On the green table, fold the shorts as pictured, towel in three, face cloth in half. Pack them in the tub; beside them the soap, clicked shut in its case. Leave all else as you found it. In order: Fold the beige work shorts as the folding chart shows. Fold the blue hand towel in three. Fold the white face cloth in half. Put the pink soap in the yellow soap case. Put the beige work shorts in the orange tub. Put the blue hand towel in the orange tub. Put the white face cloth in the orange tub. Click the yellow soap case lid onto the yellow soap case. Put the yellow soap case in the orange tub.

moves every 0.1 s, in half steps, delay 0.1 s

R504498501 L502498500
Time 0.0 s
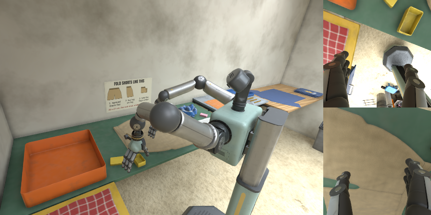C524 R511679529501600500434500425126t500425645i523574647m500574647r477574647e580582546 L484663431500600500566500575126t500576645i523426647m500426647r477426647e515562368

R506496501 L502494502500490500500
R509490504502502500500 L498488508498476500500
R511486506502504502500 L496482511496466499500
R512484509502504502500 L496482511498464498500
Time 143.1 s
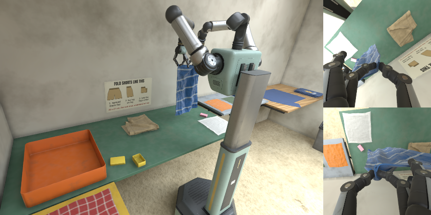C524 R590564635501600500416500446002t500487643i523578645m500507643r477583644e664479628 L545563606500600500402500521000t500510644i523423646m500492645r477423645e523479534

B470537498
L492496478502500498500 B470536498
B477528499
B487515499
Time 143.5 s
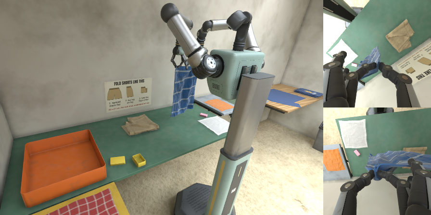C524 R583562612501600501415501447002t500487643i523578645m500507643r477583644e660479610 L539562584500600501402500522000t500510644i523423646m500492645r477423645e517479515

R509506526498500502500
R514508530
hold
hold
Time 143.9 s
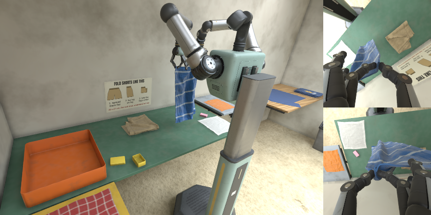C524 R584564613500600500415500447002t500487643i523578645m500507643r477583644e659480606 L540563586500600500402500522000t500510644i523423646m500492645r477423645e517479513

hold
hold
hold
hold
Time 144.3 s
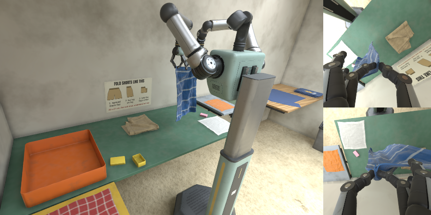C524 R583563610500600501415501447002t500487643i523578645m500507643r477583644e659479605 L539563583500600501402500522000t500510644i523423646m500492645r477423645e516479511

hold
R506502509 L506500509
hold
hold
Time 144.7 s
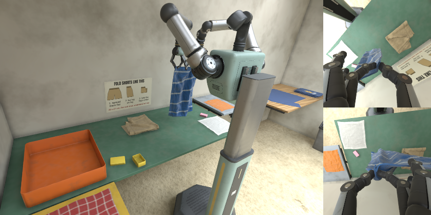C524 R583563613500600500415500447002t500487643i523578645m500507643r477583644e658479605 L539563585500600500402500522000t500510644i523423646m500492645r477423645e516479512

R501500488 L500502490
R500514492e496518501 L500516492e499520504
R500532498e496536501 L501532496e501536504
R502546502e495546503 L502546500e501546506
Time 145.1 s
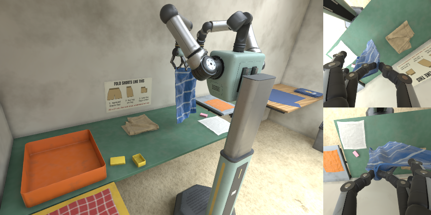C524 R583566611500600500415500447002t500487643i523578645m500507643r477583644e659481606 L539566583500600500402500522000t500510644i523423646m500492645r477423645e516481512

R502550502e495548505 L502550502e499546506
R502546498e497546503 L502546500e499546504
R503540497e498542500 L503540497e500544502
R503538495e498542500 L503538495e500542502
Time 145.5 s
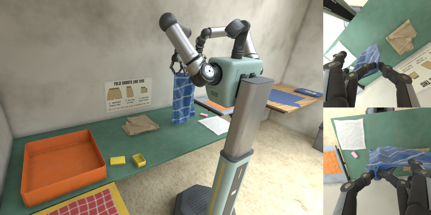C524 R583576612500600500415500447002t500487643i523578645m500507643r477583644e658491606 L539576584500600500402500522000t500510644i523423646m500492645r477423645e515491512

R503534495e496540499 L503534495e502540502
R503522497e497534495 L501524496e506534501
Re497518495
R500500500
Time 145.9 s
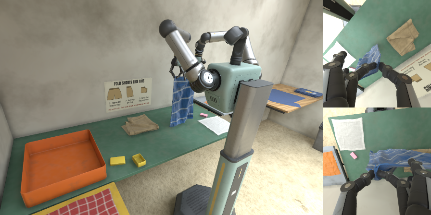C524 R583583611500600500415500447002t500487643i523578645m500507643r477583644e659499606 L539583584500600500402500522000t500510644i523423646m500492645r477423645e516499512

hold
hold
hold
hold
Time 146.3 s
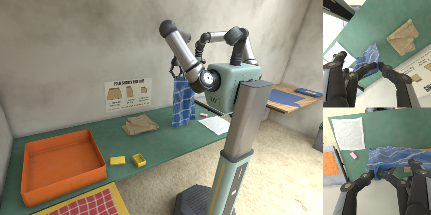C524 R583583612500600500415500447002t500487643i523578645m500507643r477583644e659499605 L539583584500600500402500522000t500510644i523423646m500492645r477423645e516499512

L502498498
hold
R506500493 L505498495
R509502488500498502500 L508498490
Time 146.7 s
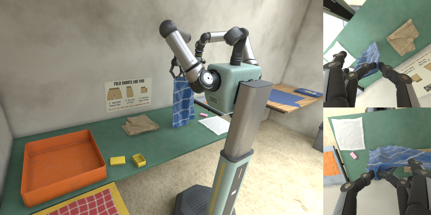C524 R583583612500600500415500447002t500487643i523578645m500507643r477583644e658500605 L539583584500600500402500522000t500510644i523423646m500492645r477423645e516499512

R512504484 L512498484500498502500
R514506481 L515498479
R515506479 L517498477
R516508475 L518498475
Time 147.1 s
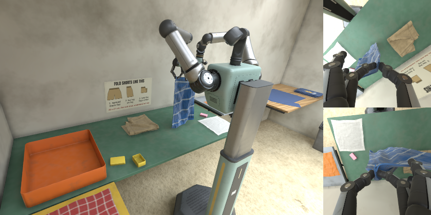C524 R586584608500600500416500446002t500487643i523578645m500507643r477583644e661500606 L541583580499600500402499521000t500510644i523423646m500492645r477423645e515499510

R518508475 L518498475
R518510475 L520498474
R518510473 L520500474
R518508473 L520498474
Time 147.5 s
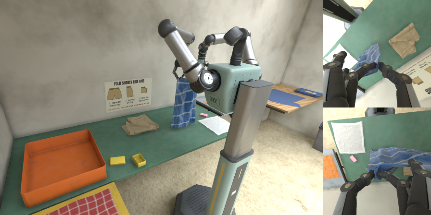C524 R589587603500600500416500446002t500487643i523578645m500507643r477583644e664501608 L545583575499600500402499521000t500510644i523423646m500492645r477423645e514499508

R518508475e510500500 L520498476
R517508477 L517498477
R515506479 L515498479
R512504482 L512498482
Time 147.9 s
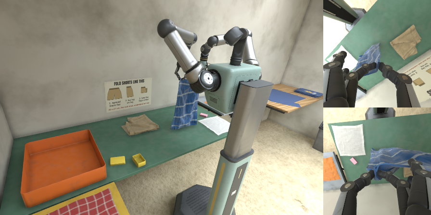C524 R592588598500600500416500446002t500487643i523578645m500507643r477583644e667501608 L549583571499600500402499521000t500510644i523423646m500492645r477423645e513499505

R509504488 L509498488
hold
hold
hold
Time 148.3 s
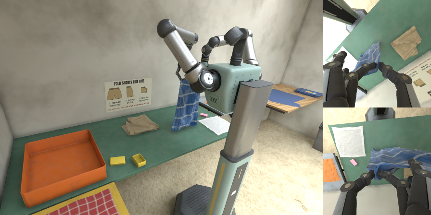C524 R594589597500600500416500446002t500487643i523578645m500507643r477583644e668502608 L550582569499600500402499521000t500510644i523423646m500492645r477423645e513499504

R500498498
hold
R501498496 L503500497
R501498496
